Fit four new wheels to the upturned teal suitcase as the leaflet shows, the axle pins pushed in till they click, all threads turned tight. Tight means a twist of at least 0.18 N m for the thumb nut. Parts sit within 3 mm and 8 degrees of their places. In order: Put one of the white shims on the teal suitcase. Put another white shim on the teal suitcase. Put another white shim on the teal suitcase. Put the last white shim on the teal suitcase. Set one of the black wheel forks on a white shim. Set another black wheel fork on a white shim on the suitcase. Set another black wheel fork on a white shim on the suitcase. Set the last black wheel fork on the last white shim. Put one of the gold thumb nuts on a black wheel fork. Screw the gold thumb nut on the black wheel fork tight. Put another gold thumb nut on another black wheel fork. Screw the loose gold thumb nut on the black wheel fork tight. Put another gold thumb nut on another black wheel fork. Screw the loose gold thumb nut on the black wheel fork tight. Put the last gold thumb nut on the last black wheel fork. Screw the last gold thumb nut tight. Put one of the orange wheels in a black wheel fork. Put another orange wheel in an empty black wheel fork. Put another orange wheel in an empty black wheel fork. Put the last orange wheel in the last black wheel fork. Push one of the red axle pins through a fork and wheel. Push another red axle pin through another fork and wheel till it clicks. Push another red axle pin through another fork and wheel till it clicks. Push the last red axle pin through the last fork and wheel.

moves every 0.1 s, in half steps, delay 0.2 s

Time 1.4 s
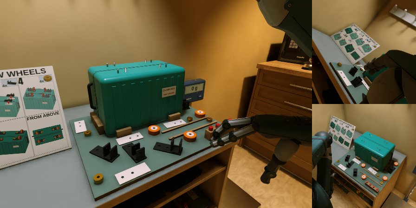C524 R543558317455588514420453536096t515488623i521606624m504606625e533462325

hold
R500504500
R500518500e500518500
R500534500e500534500
R500548500e500548500
R500554500e502552499
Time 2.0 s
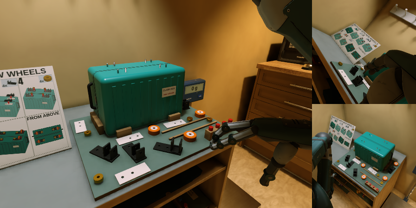C524 R543562317455588514420453536096t515488623i521606624m504606625e533466325

R500548500e502548499
R500540500e500542500
R500542500e500542500
R500542500e500542500
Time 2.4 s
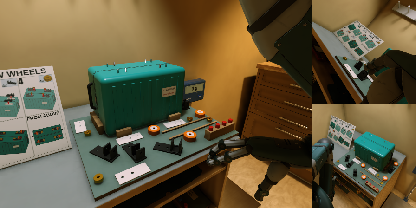C524 R543573317455588514420453536096t515488623i521606624m504606625e533476325

R500534500e498536501
R502518499e498522501
hold
hold
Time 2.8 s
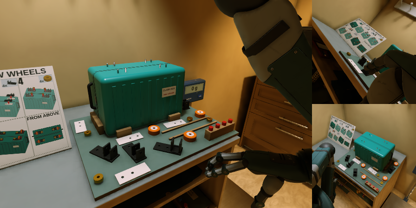C524 R543580317455588514420453536096t515488623i521606624m504606625e533484325

hold
hold
hold
B500500503
B500500510
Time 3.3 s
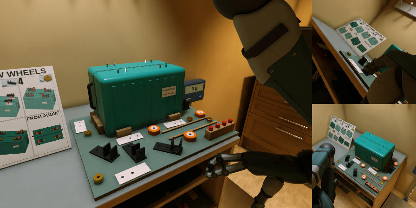C524 R543580317455588514420453536096t515488623i521606624m504606625e533484325

B500500520
B500500531
B500500541
B500500550
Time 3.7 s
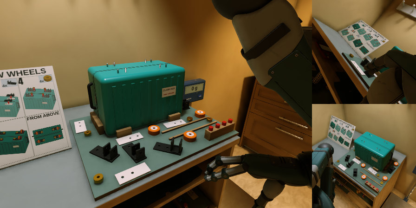C524 R541580313454588512418453532096t515488623i521606624m504606625e531484321

B500500558
B500500565
R499500498 B500500571
B500500576
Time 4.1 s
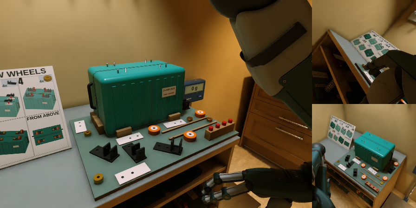C524 R537580300453588504414453518096t515488623i521606624m504606625e526484306

B500500580
R500500500500500500500 B500500582
B500500584
B500500584
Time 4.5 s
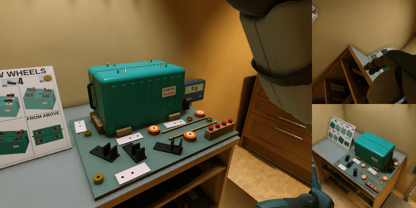C524 R535580281453588493412453498096t515488623i521606624m504606625e523483284

B500500582
B500500578
B500500574
B500500569
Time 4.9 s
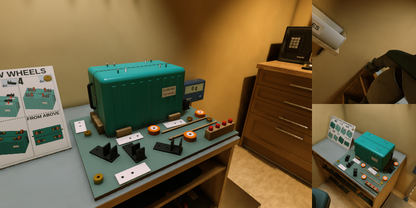C524 R538580261456588482415453477096t515488623i521606624m504606625e525483261

B500500562
B500500555
B500500547
B500500537
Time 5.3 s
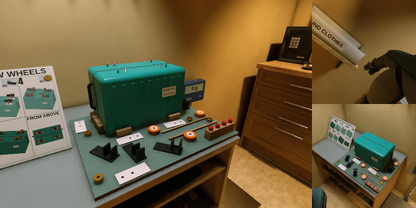C524 R543580246460588474421453461096t515488623i521606624m504606625e531483244

B500500528
B500500517
R499500503 B501500507
B509500497
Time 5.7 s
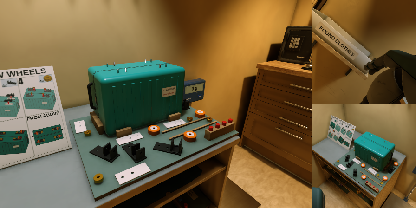C524 R547580240463588471424453455096t515488623i521606624m504606625e534483236

B523500489
B539499482
B550499477
B555499475
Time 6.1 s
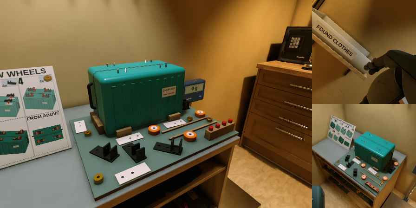C524 R537580242461588472423453457096t515488623i521606624m504606625e525484239

R500500500500500500500 B554499477
B546499479
B534499485
B517500492
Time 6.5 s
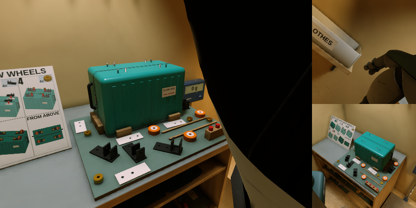C524 R512580250460588475420453462096t515488623i521606624m504606625e500483248

B505500495
B500500488
B502500474
B505500460
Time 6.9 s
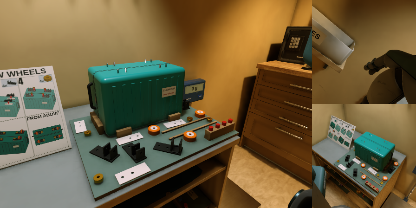C524 R507580252459588476420453464096t515488623i521606624m504606625e494483251

R497500503 B507499448
B508499440
B509499432
B509499427
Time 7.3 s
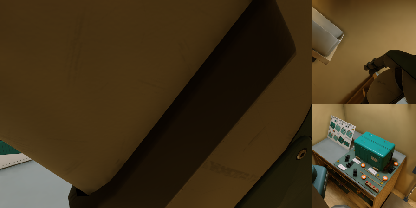C524 R501580264456588482415453476096t515488623i521606624m504606625e488483264

B510499422
B510499421
R501500502 B510499421
B509499424
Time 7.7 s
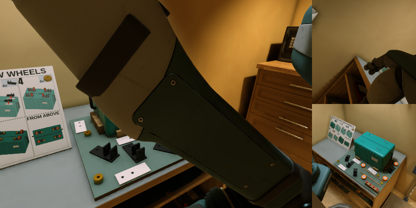C524 R494580284453588492412453495096t515488623i521606624m504606625e481483287

B509499429
R500500500 B508499436
B507499445
B506499454
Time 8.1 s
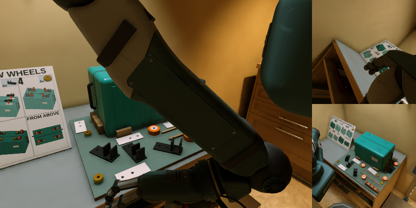C524 R492580304453588502413453514096t515488623i521606624m504606625e480484310

B504499465
B502499478
hold
R501500497
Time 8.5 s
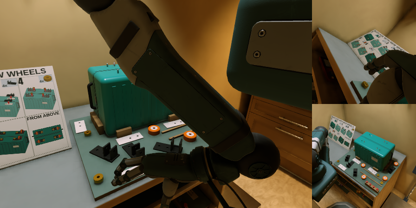C524 R492580314453588507415453523096t515488623i521606624m504606625e482483321

hold
hold
hold
R481504538498512494500t500511501i500489501m500488500 B500500500
R465506577496524489500
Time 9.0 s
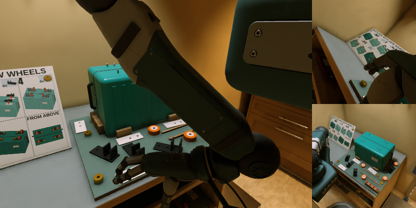C524 R493580314453588507415453523096t515488623i521606624m504606625e482484321

R461494598494530483500t500513501i500487500m500488500
R472474598493528479500t500512500i500489500m500488500
R486456596492528475500t500512500i500488500m500488500
R497444592490526476500t500512500i500489500m500488500
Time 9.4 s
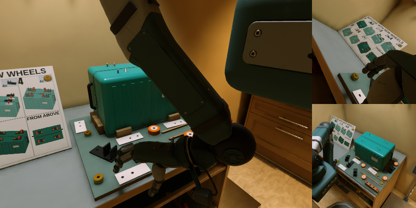C524 R486580329463592511416461539077t515501624i521592625m504593625e485466337

R507438590488524477500t500509500i500494500m500498500
R515436588487524475500t500503500i500497500m500496500
R522434583486524477500t500506499i500495499m500496499
R528430581487522479500t501519497i500486498m500491498
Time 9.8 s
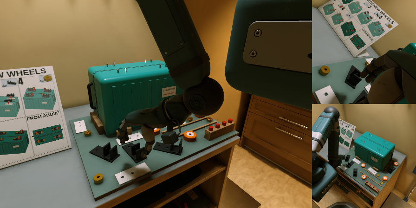C524 R486568348481598509420479556053t515514625i521580625m504582625e496437349

R533430578487522479500t500504500i500497500m500498500
R536428574485522482500t500494501i500505501m500502501
R541426571487522486500
R545424565490520489500
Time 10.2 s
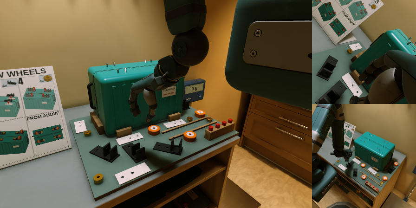C524 R492554364497600501429497570036t516524624i521572625m504577625e515411350

R550424561493520492500t500498500
R554426560496520493500
R555428562497522497500
R553430564500522500500
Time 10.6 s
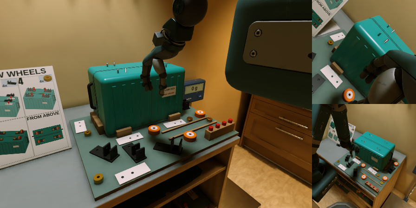C524 R501538377504600494440507580050t515515625i521579626m504579625e533396344

R551434569504520501500
R547440571506518500500
R532464546504512501500
R515488518
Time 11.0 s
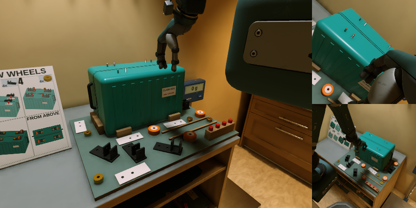C524 R511523391503600494453506588050t515515625i521579626m504579625e545388338

hold
hold
hold
hold
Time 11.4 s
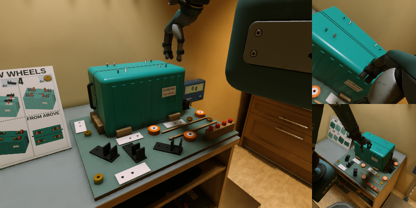C524 R514520395502600495456505590050t515515625i521579626m504579625e546388337

Rt504502500i500504500
Rt530517498i501519498m500511502
Rt550540485i503542489m500535500
Rt549560468i505552478m500557489
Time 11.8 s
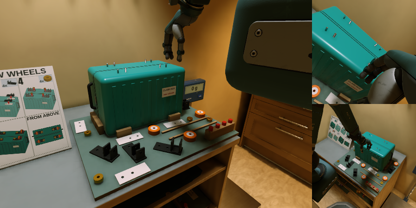C524 R514520395502600496456505590050t518516625i521582626m504580626e546388337

Rt520568456i504540477m500558477
Rt492554462i502520485m500539477
Rt484531478i501509491
Rt489511493i501503498m500504496
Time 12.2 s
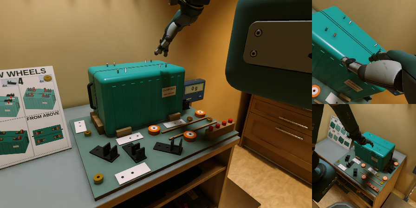C524 R514520395502600496456505590042t574582588i526636605m504642613e546388337

Rt496498505i502495505m500476517
Rt492488514i502484514m501419518
Rt484482517i502479516m501393479
Rt478480515i501477514m501419442
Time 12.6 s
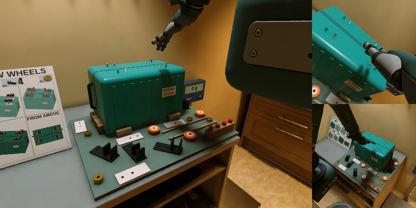C524 R514520395502600496456505590023t558600579i527637604m504638616e546388337

Rt482487508
Rt489497499i500491504
Rt496498499i500496502m500500492
Rt499498500
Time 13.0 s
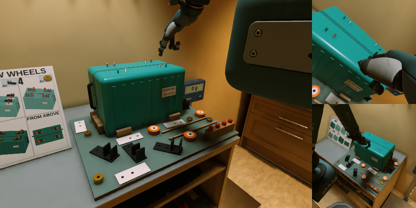C524 R514520395502600496456505590000t535580596i529612620m505540568e546388337

R500522494t500497501
R499562484497498499500t500498500
R496592470497496499500
R494598458497492499500
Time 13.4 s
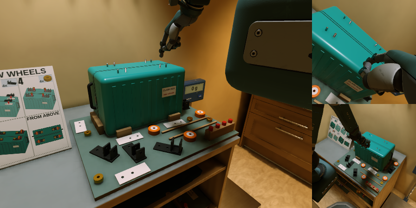C524 R514524394502600495456505590000t533578595i529610621m505540564e544391342

R495592447497490497500
R494586439495490497500
R493586435495490497500
R493584435496488499500
